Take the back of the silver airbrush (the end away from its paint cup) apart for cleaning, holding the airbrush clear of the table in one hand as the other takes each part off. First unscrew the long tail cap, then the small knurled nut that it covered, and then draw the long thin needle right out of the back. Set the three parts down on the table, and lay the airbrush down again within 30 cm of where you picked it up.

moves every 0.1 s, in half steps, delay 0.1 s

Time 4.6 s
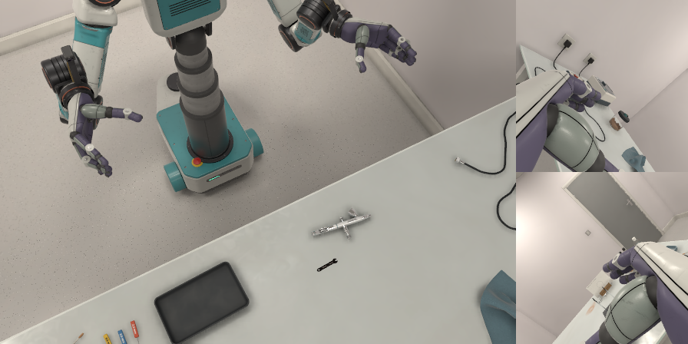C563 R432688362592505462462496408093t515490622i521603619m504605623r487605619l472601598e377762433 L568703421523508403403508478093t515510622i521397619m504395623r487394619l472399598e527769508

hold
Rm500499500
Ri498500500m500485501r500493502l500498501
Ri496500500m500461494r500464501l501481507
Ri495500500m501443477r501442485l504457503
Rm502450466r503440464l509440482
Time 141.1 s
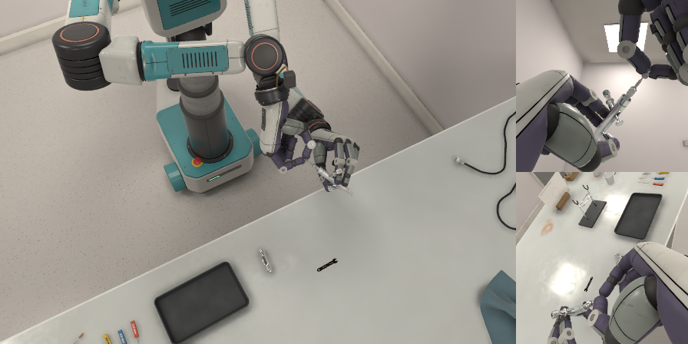C563 R520701357576555466438547437000t519539604i520553603m507533570r492529565l483531557e420664393 L535712351500512401444582510021t515471622i524435622m506434623r492471564l483469556e504763472

R489490507
R487490506
R491492505 L500498500
R496494503 L502498500
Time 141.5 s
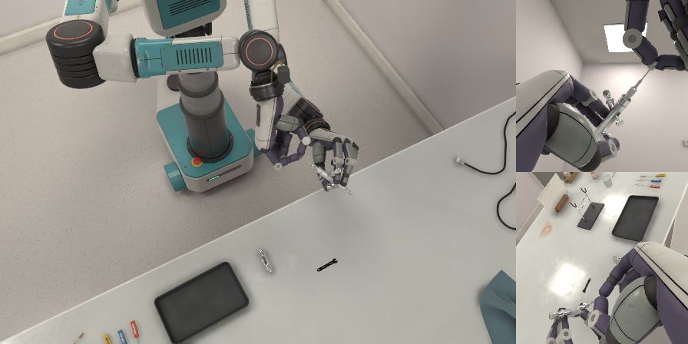C563 R518700358576555466438547437000t518539604i520553603m507533570r492529565l483531557e417663393 L534712352500512401444582510021t515471622i524435622m506434623r492471564l483469556e504763472

R498496504
hold
R498498502
hold
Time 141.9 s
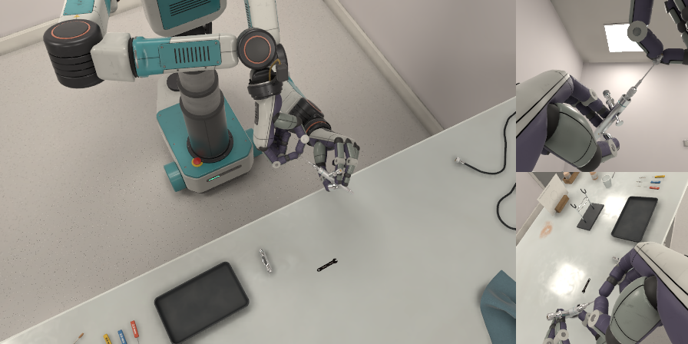C563 R517699359576555466438547437000t518539604i520553603m507533570r492529565l483531557e417663393 L535712352500512401444582510021t515471622i524435622m506434623r492471564l483469556e504763472

hold
R496498501
R494496503
R491494505
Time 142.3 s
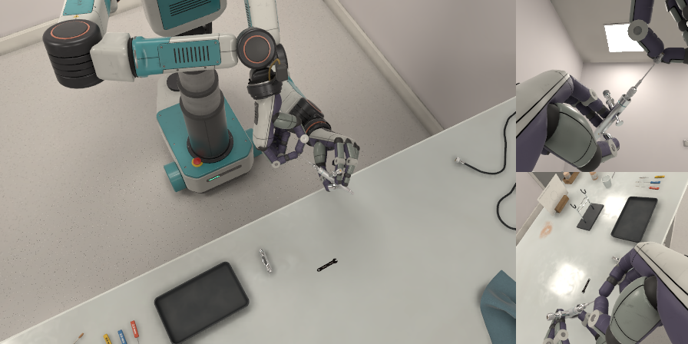C563 R517699359576555466438547437000t518539604i520553603m507533570r492529565l483531557e416663393 L535712352500512401444582510021t515471622i524435622m506434623r492471564l483469556e504763472

R493494505
R496496503
hold
hold
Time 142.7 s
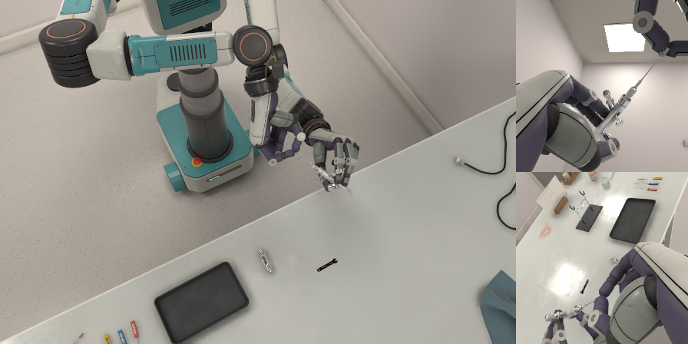C563 R515698360576555466438547437000t518539604i520553603m507533570r492529565l483531557e415662393 L535712352500512401444582510021t515471622i524435622m506434623r492471564l483469556e504763472

hold
R498496502
R492494503502500500500
R480494499515510496500
R469498494528522489500
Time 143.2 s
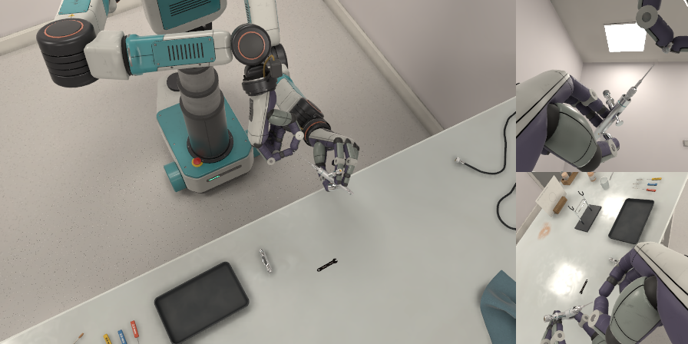C563 R514697360576556467438549439000t518539604i520553603m507533570r492529565l483531557e414662393 L535712352500512401444582510021t515471622i524435622m506434623r492471564l483469556e504763472

R465508488536530484500
R468516482540536483500
R475528477547542480500
R479536473550546474500e493528491
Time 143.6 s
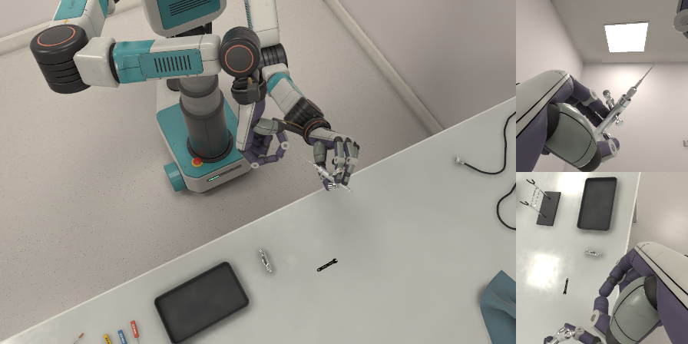C563 R507700357574556464434570472000t518539604i520553603m507533570r492529565l483531557e411665391 L535712352500512401444582510021t515471622i524435622m506434623r492471564l483469556e504763472

R483540474552552472500
R489544474556558469500
R497550473557564467500
R501552474557566467500
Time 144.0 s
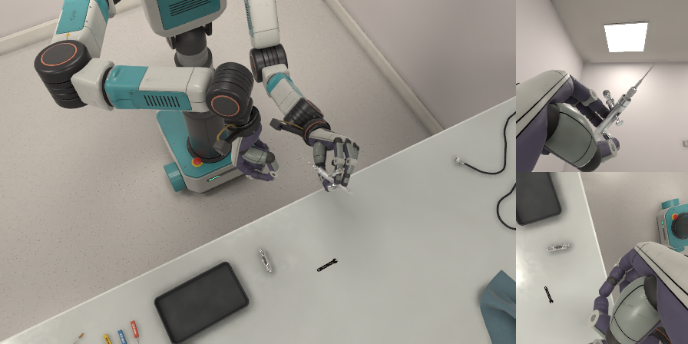C563 R504710350570557457453582531000t518539604i520553603m507533570r492529565l483531557e410673389 L535712352500512401444582510021t515471622i524435622m506434623r492471564l483469556e504763472

R505550476559568467500
R505550476557572467500
R509552477555572467500
R509552477552570468500
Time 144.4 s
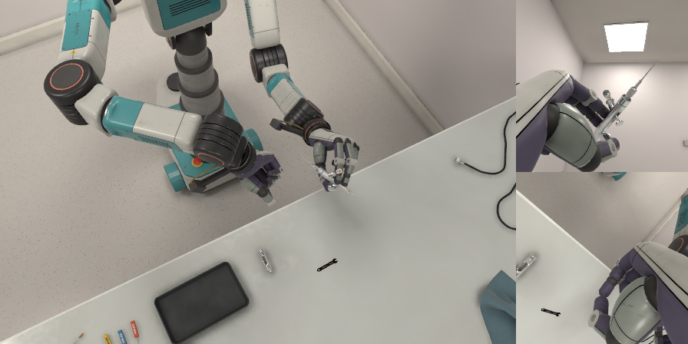C563 R505721344559562447503563577000t518539604i520553603m507533570r492529565l483531557e410684387 L535712352500512401444582510021t515471622i524435622m506434623r492471564l483469556e504763472

R511552477550568474500
R513550477545566477500
R515550480541560479500
R514548482538556483500
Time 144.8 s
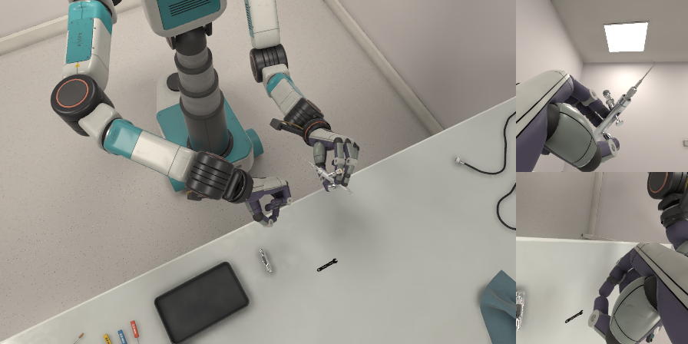C563 R507734339543572446555527579000t518539604i520553603m507533570r492529565l483531557e409695387 L535712352500512401444582510021t515471622i524435622m506434623r492471564l483469556e504763472

R514546482534550490500
R516544484529542494500
R516540486523534497500
R513536490518528500500
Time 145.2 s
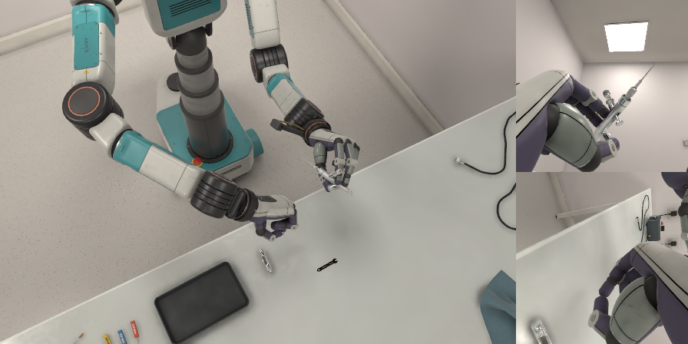C563 R510745334530583452581504558000t518539604i520553603m507533570r492529565l483531557e412701388 L535712351500512401444582510021t515471622i524435622m506434623r492471564l483469556e504763472

R513532490516522502500
R513532492514516504500 L502500500t504476490i499509498
R509528495 L502500500
R504522499500502502500
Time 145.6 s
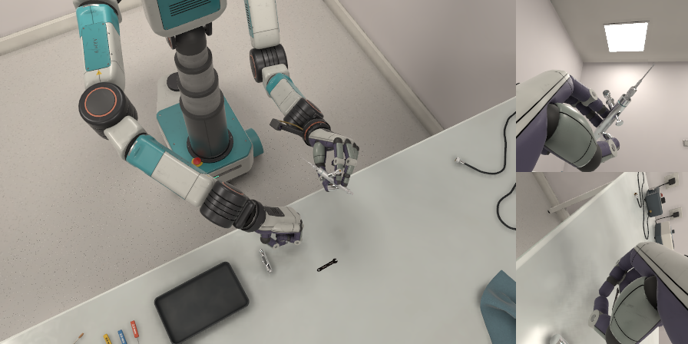C563 R513752332521588458589500545000t518539604i520553603m507533570r492529565l483531557e419703389 L535712351500512401444582510021t515471622i524435622m506434623r492471564l483469556e504763472

R500518502
R500514502 L500498500
R498508500t501512490i501492496
R498504500 L498498502
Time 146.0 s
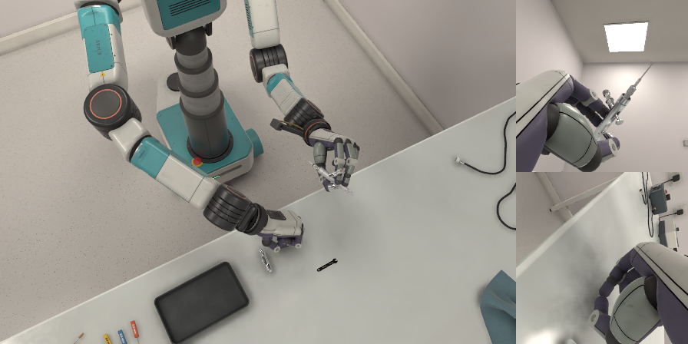C563 R513757332521588458589501545000t518540603i521554603m507533570r492529565l483531557e421705390 L535712351500512401444582510021t516471622i524435623m506434623r492471564l483469556e504763472

R498502502t501513491i500491495
Rt502508497i499490492
Rt502508497 L500498500
hold
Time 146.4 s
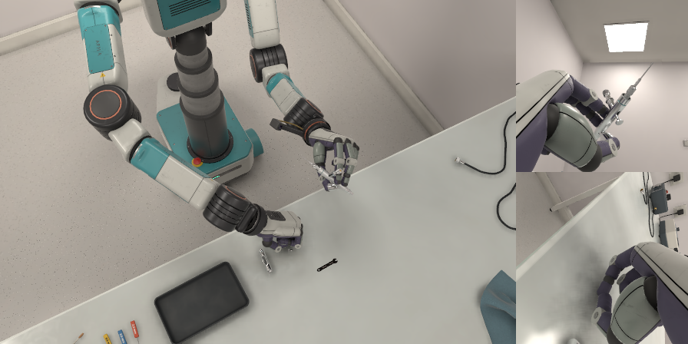C563 R513757332521588458589500545000t517543601i521552603m507533570r492529565l483531557e421706390 L535712352500512401444582510021t516471622i524435623m506434623r492471564l483469556e504764472

hold
hold
hold
Ri502492493r500500498l501500500
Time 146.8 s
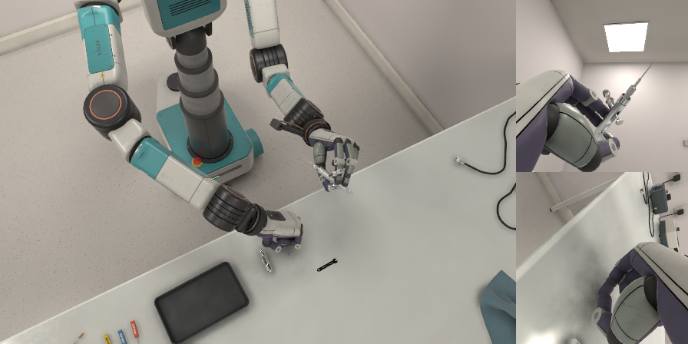C563 R513757332521588458589501545000t516543601i520552603m507533570r492529565l483531557e420706390 L535712351500512401444582510021t516471622i524435623m506434623r492471564l483469556e504763472

Rt501502499i501496496m500499498r500499497l500500497
Rt501499501i501499498m500499499l500500498
Rt501496502i500503499m500499504r499500502l500500502
Rt501492503i500508501m500502513r499501507l500500509
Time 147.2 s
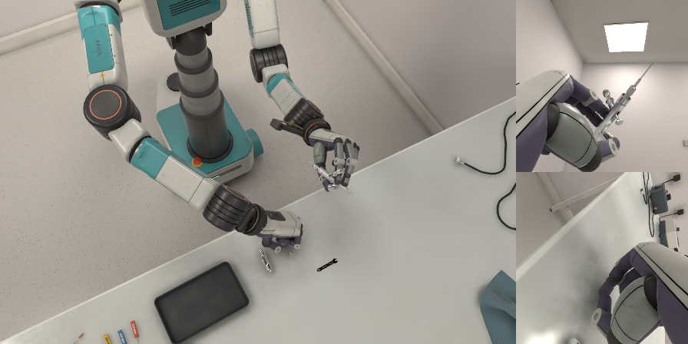C563 R513757332521588458589501545000t517542602i520553603m507532569r492528562l483531555e420706390 L535712351500512401444582510021t516471622i524435623m506434623r492471564l483469556e504763472

Rt500490503i498511502r499502513l499501514
Rt500492502m500503509
Rt500497500i499504501m499503507r500502506
Rl500501504
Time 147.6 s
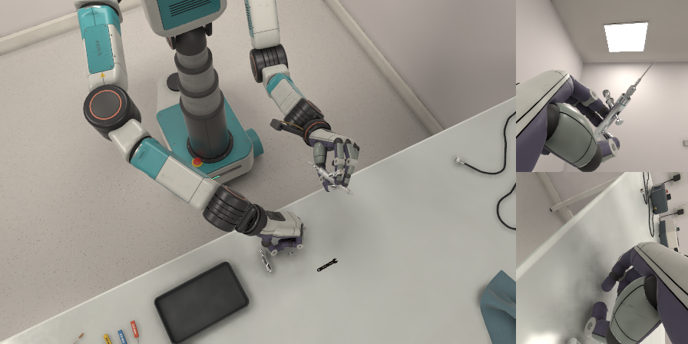C563 R513757332521588458589501545002t517532605i519564604m507534582r491530576l482532568e420706390 L535712351500512401444582510021t516471622i524435623m506434623r492471564l483469556e504763472

Rr500501502 Lt502477491i498510497
R500498500
R498494498
R498486500
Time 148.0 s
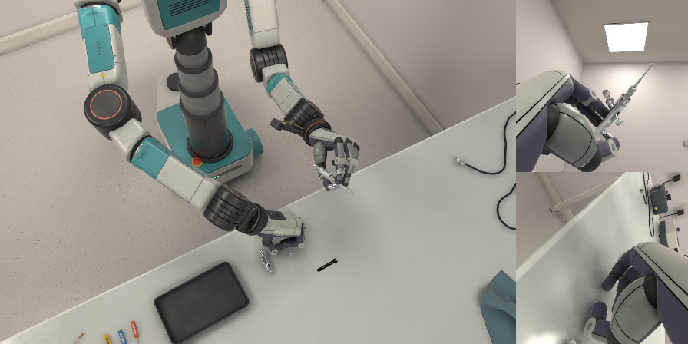C563 R513757333521588458589501545003t517532604i519564604m506536586r492531578l482532570e421706390 L535712351500512401444582510021t515471622i523435622m506434623r492471564l483469556e504763472

R498478502
R500472500t500501500
R500466500
R501466504
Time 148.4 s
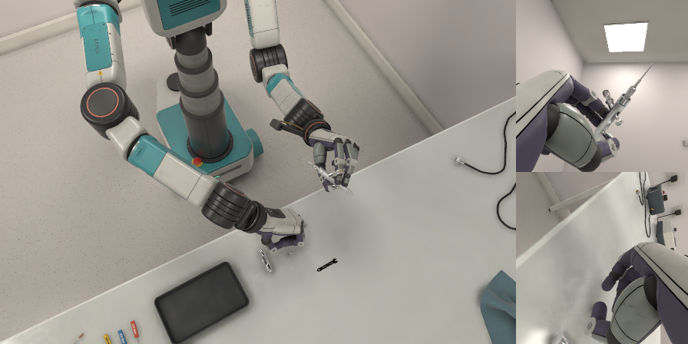C563 R513752332521588457589501545002t517532604i519564604m506536586r492531578l482532570e420704389 L535712351500512401444582510021t515471622i523435622m506434623r492471564l483469556e504763472

R502478502
hold
hold
hold
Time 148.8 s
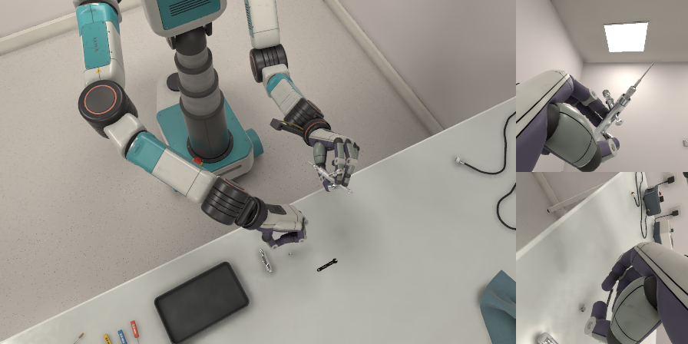C563 R513748332521588458589501545002t517533604i519564604m506536586r492531578l482532570e420701389 L535712351500512401444582510021t515471622i523435622m506434623r492471564l483469556e504763472

hold
R491484505489490489500
R483468508479480477500t501502499i500499499r500500499l501500500
R475458509471474472500t500501500i499500500
R476452513466470467500t500501499i499499499 L498496504
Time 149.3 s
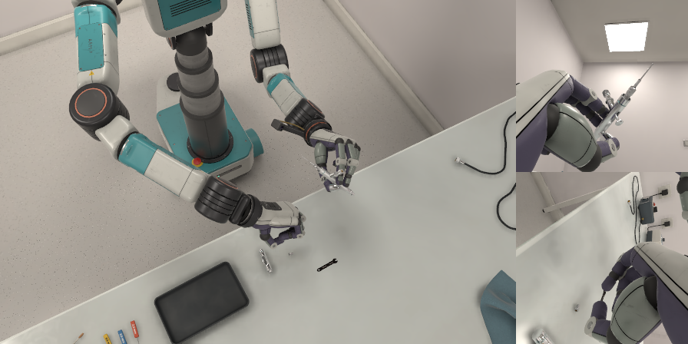C563 R512745333531582453586497551001t517533604i519564604m506536586r492531578l482532570e412703388 L535712351500512401444582510021t515471622i523435622m506434623r492471564l483469556e504763472

R478450515460466463500t500504498i500496498m501499497r500499496l501500498
R478448517459462460500t501507496i502493496m501498496l501499496 L502500500
R477444519457460458500i501494497m500498496r500499496l502499496
R479442524453458456500t499496502i499503502m500501503r500501502l500501502 L500498502
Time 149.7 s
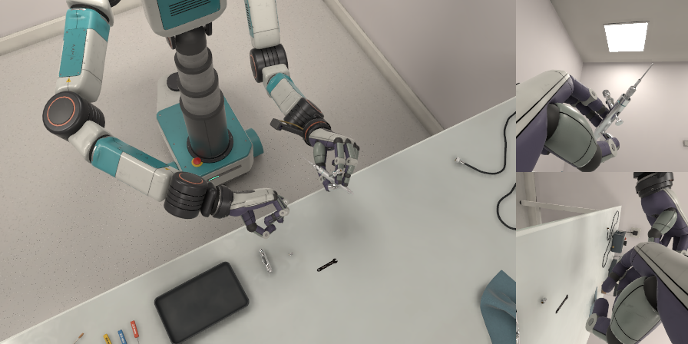C563 R507733336564554445568494573000t518538602i519560602m507535584r492531576l482532568e397712390 L535712352500512401444582510021t515471622i523435622m506434623r492471564l483469556e504763472

R482444528451456454500t499494504m500501503l500501502
R486442532451456454500i499505503m500501503l500501502
R492442535451458454500m500501502l500501502
R497444536451458454500
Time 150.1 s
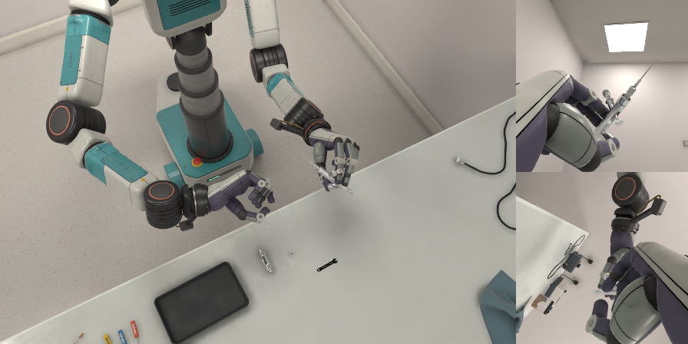C563 R504716343593503462537508592000t517534604i518563604m507535586r492532578l482532569e397724394 L535712352500512401444582510021t515471622i523435622m506434623r492471564l483469556e504763472

R505448539455458456500l500500502
R513450540457460458500 L500500500
R519452539458464462500
R526456536464468465500
